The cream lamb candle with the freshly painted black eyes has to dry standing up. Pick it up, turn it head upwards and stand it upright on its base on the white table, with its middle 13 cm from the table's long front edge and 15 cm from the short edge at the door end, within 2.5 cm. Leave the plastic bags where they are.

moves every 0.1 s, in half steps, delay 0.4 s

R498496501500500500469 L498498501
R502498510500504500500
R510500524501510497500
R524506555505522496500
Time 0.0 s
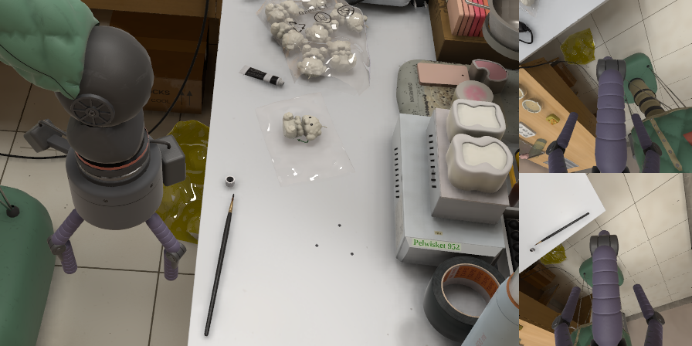C551 R479656353500600500496500400102e411540363 L463651481500600500496500400102e414524513

R542514589508534493500
R558520617509546490500
R566524633511554489500
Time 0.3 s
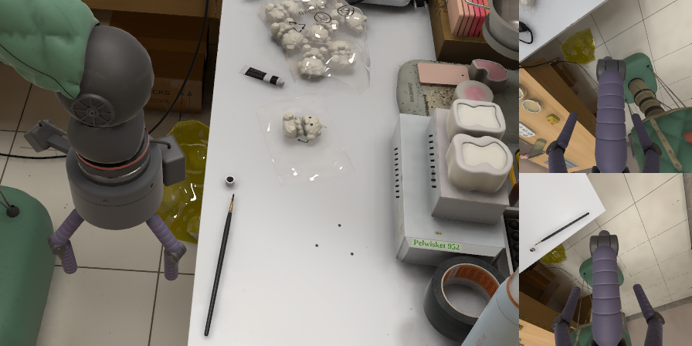C551 R479656353500600500496500400102e411540363 L463651481500600500496500400102e415524513

R572526641513558488500
R573528643513560488500 L497496503
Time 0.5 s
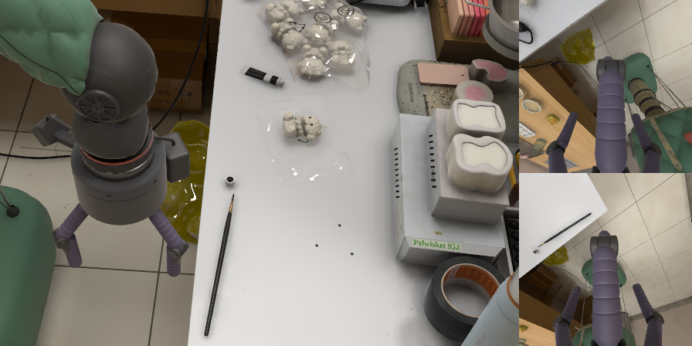C551 R480657356500600501492501400097e412541364 L463651481500600500496500400102e415524513

R573530645513560488500
R573532645513562488500
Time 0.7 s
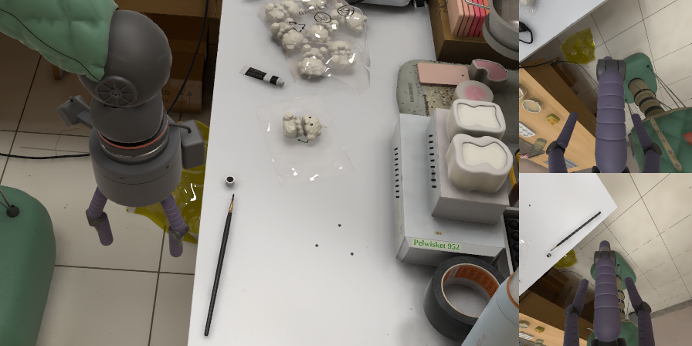C551 R485658364503600503481503402070e415542367 L463651481500600500496500400102e415524513

R574532642512562487500
R574534642512562487500 L498498501
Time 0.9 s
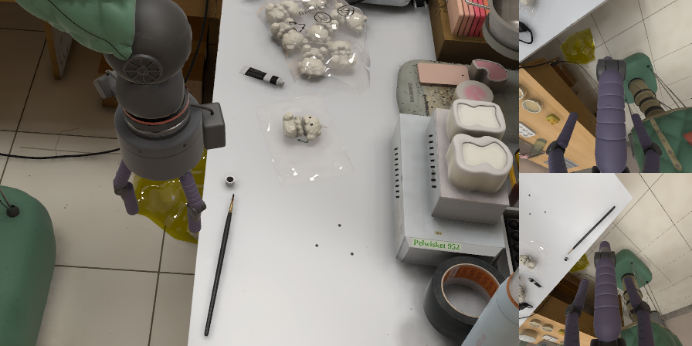C551 R490661374506600505466507406071e418544371 L463651481500600500496500400102e415524513

R576538640514560486500
R576542640514560486500
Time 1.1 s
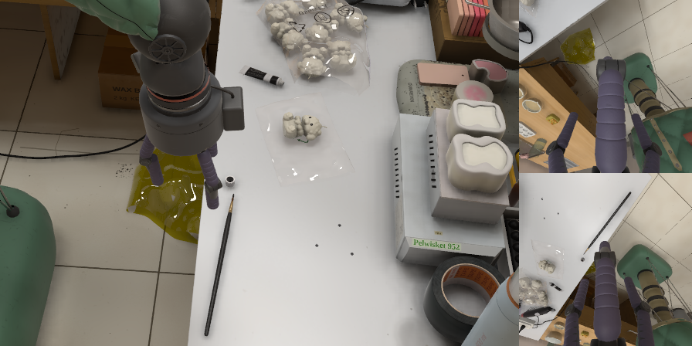C551 R496663385510599507452511413071e422547376 L463651481500600500496500400102e414524513

R577548637514560486500
R578552635512560487500
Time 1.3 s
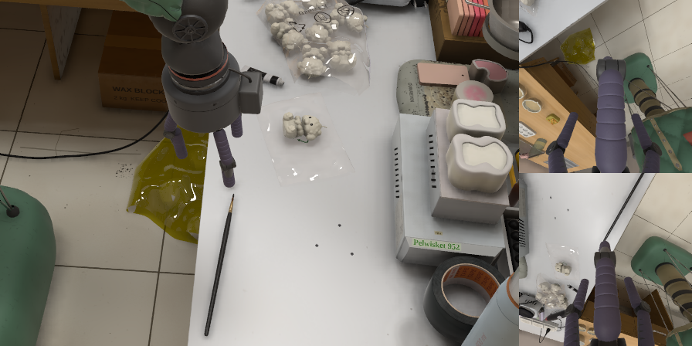C551 R502666396514599508438515423071e426550382 L463651481500600500496500400102e414524513

R577560627512560487500
R576570614512558487500
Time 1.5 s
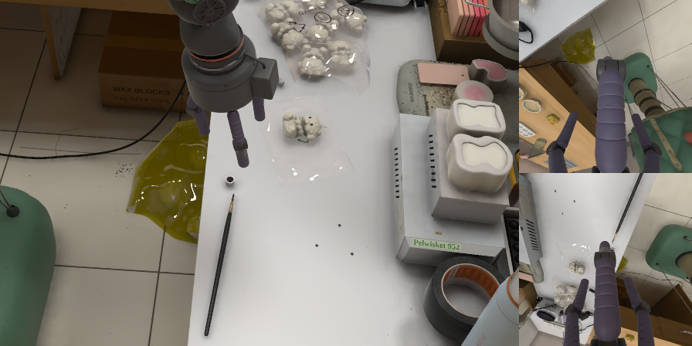C551 R508669407519598508427519435071e429554389 L463651481500600500496500400102e414524513

R564570589511552489500
R547560559509540490500
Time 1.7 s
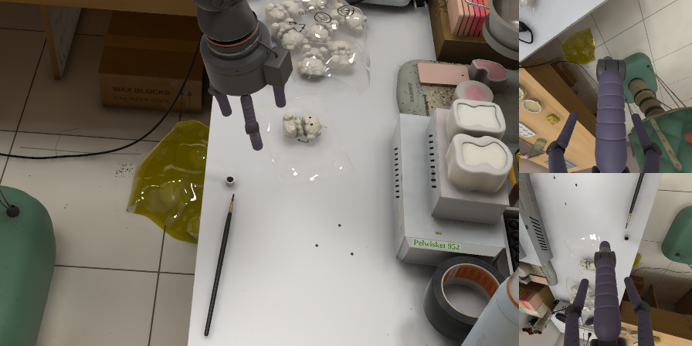C551 R515673418523597508418524448071e433560396 L463651481500600500496500400102e414524513

R530542531506526493500
hold
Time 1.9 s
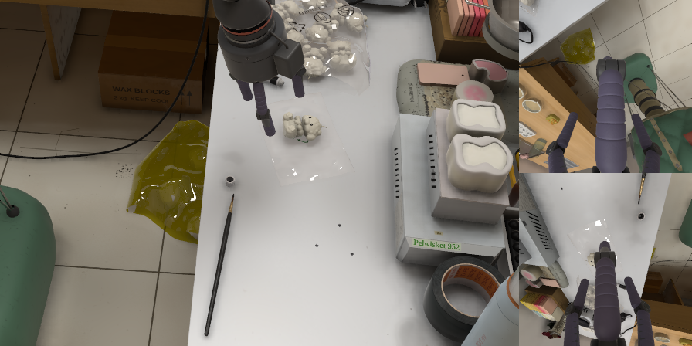C551 R521677428527596507411528463071e436567403 L463651481500600500496500400102e414524513

hold
hold
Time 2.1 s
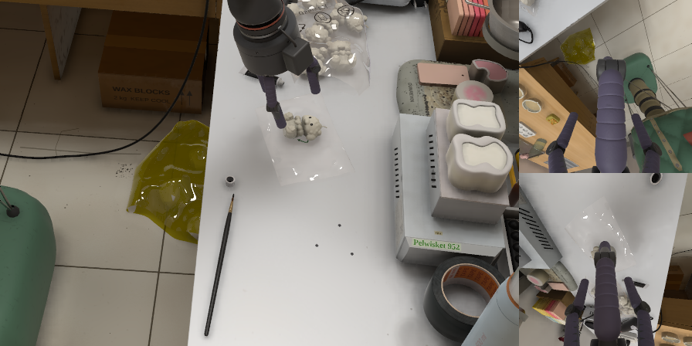C551 R527683436531595505408531477071e438576410 L463651481500600500496500400102e414524513

hold
R497498499
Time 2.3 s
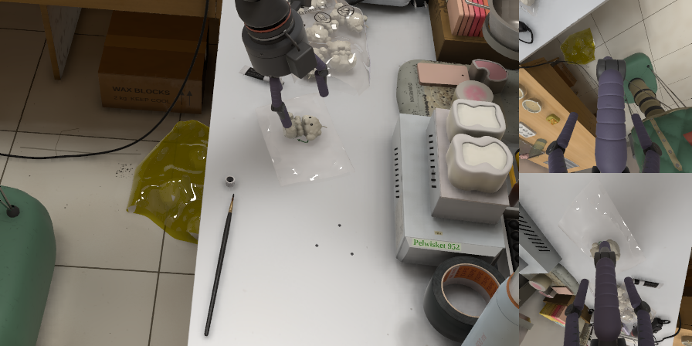C551 R530688440533594504407533486071e439583414 L463651481500600500496500400102e414524513

hold
hold
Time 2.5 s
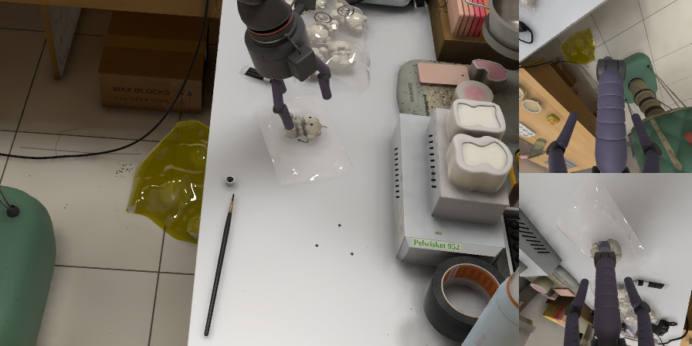C551 R531689440533594504407534488071e439585415 L463651481500600500496500400102e414524513

R495494498
hold
hold
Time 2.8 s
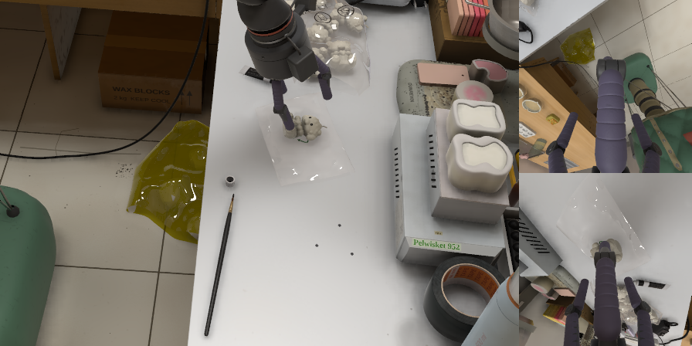C551 R531689440534594504407534489071e439585415 L463651481500600500496500400102e414524513

hold
hold
R504504494
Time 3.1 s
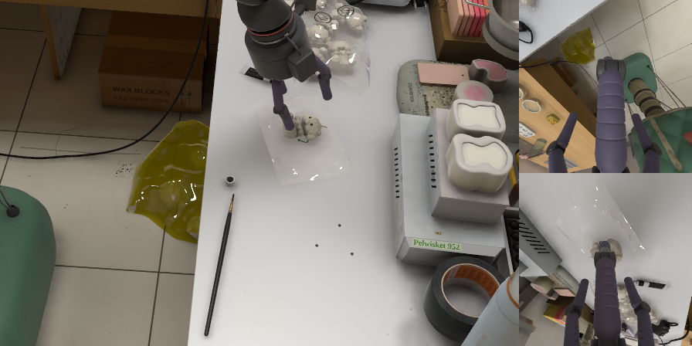C551 R531689440534594504407534489071e439585415 L463651481500600500496500400102e414524513

R510514487
R517526483
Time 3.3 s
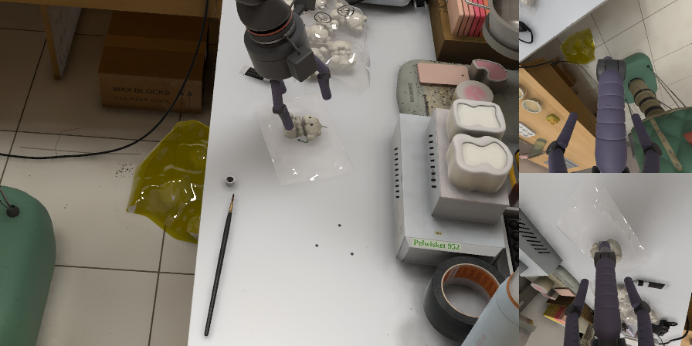C551 R530689440534594504407534489071e439584415 L463651481500600500496500400102e414524513

R519534484
R517534489
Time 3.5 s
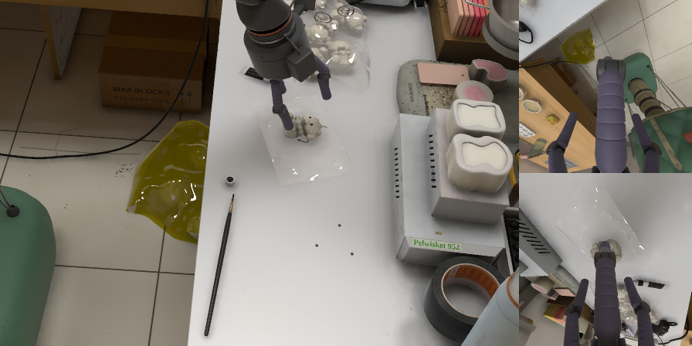C551 R530689440534594504407534489071e439584415 L463651481500600500496500400102e414524513

R511530496
R506522500
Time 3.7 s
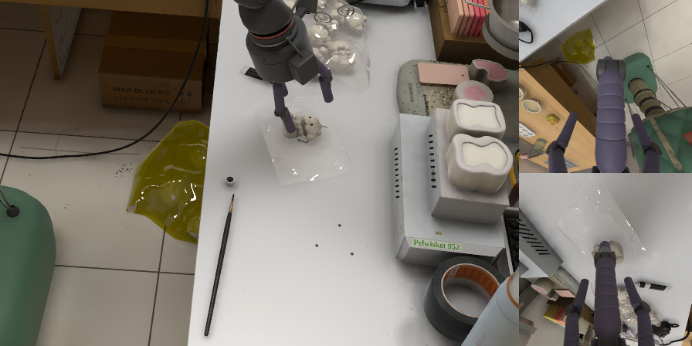C551 R531690439534594504407534489071e439586415 L463651481500600500496500400102e414524513

R504514500
hold
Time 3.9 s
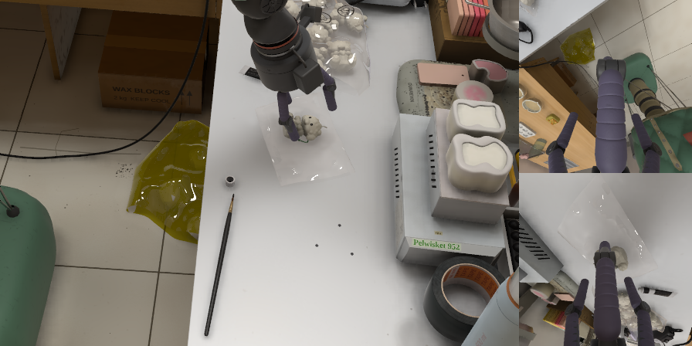C551 R533693438534594504407534488071e440590415 L463651481500600500496500400102e414524513

hold
hold
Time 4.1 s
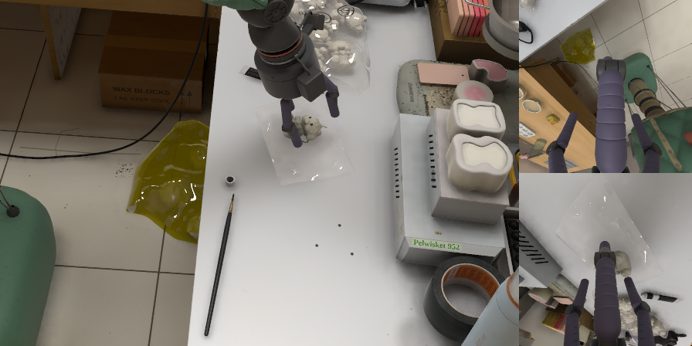C551 R534696438533594504407534488071e440594415 L463651481500600500496500400102e414524513

R496496500501500497470
hold
